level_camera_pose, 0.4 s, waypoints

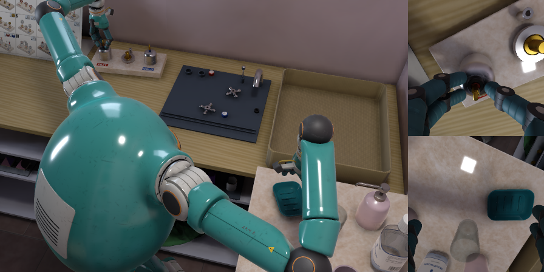R 255 933 677, -1 100 0, -19 0 98, 126, tips 0 -75 146, 12 74 147, -12 74 147. L -407 1085 1542, 0 100 -1, 80 -1 -60, 21, tips 0 19 145, 12 -19 147, -12 -19 147. Base. Camera 1187, 1 73 68, 100 -1 0
R564733419499600500481500598126t500500500i500500500m500500500 L398771635500600499580499440021t500500500i500500500m500500500 B500500500

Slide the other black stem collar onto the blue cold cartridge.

L402762634500600499580499440022t500501500m500499500
